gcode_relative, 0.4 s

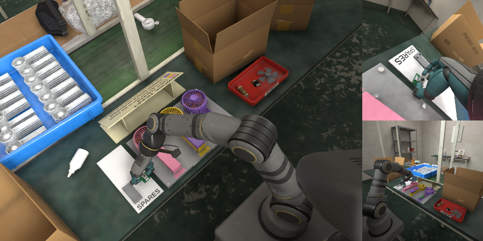R 438 244 7, 0 7 -100, -1 100 7, 12, tips 14 22 91, 14 57 92, 6 36 62. Base. Camera -3 350 922, 47 -31 -83, -66 -74 -10

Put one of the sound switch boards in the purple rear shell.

G91 G1 X0.0 Y0.0 Z0.0 A0.0 B0.0 C0.0 S2.9
M100 (thumb) 1.0 3.0 0.1
M100 (index) 1.2 -6.4 0.1
